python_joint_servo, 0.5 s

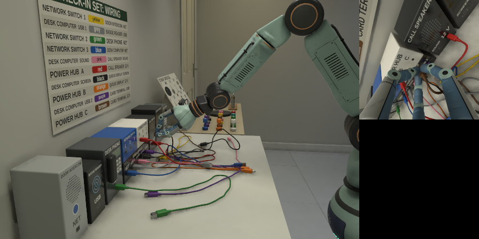R joints 12 14 113 -35 -20 -151, 621 -86 104, 84 0 -54, -54 0 -84, 4, tips 0 -6 145, 12 4 146, -11 5 145. Torso joints 115. Base. Camera 354 903 381, 18 -96 -22, -98 -19 -1
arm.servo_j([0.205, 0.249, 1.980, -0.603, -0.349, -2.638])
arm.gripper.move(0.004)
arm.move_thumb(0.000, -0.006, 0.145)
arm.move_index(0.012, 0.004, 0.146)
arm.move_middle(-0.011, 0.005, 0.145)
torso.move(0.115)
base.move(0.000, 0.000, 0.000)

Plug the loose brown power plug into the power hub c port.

arm.servo_j([0.244, 0.262, 1.950, -0.826, -0.397, -2.474])
arm.gripper.move(0.000)
arm.move_thumb(0.000, -0.003, 0.143)
arm.move_index(-0.010, 0.000, 0.133)
arm.move_middle(0.007, 0.000, 0.135)
